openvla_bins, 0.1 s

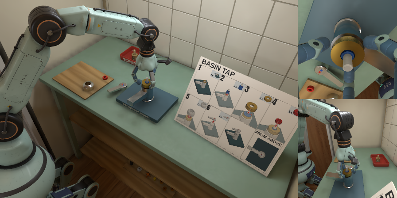R -8 -76 1089, 0 72 69, -58 57 -59, 55, tips 0 -36 146, 31 15 146, -29 20 146. Base. Camera 823, 0 -72 -69

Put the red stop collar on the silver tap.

128 127 127 128 128 128 109 128 127 128 129 129 128 126 129 128 128 128 128
